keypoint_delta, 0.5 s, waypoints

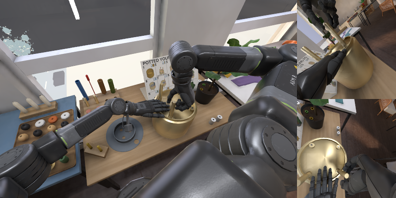R 112 406 328, -41 91 11, 88 42 -23, 27, tips 15 26 124, 24 68 125, 6 68 125, -10 41 66, -21 39 59. L 22 557 349, 27 96 11, -89 29 -34, 30, tips 56 -104 74, 27 -144 97, 4 -154 101, -18 -145 98, -40 -122 85. Base. Head -38 48. Camera 683, 1 76 65, 100 -1 0

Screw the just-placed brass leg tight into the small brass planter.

R501500502510506491488495500t500507500i500497500m500491500r500500500l500500500 L503509501503496499475509489t498500500i500505506m501514513r500502501l500500501 B500500500
